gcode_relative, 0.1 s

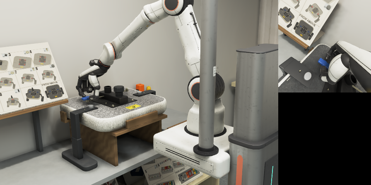R 661 173 276, 1 13 -99, 99 14 3, 17, tips 24 39 154, 24 93 157, 9 62 105, -14 57 93, -30 56 84. Base. Camera -692 1026 748, 72 -64 -27, -67 -74 -3

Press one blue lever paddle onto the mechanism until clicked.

G91 G1 X0.1 Y-0.1 Z4.8
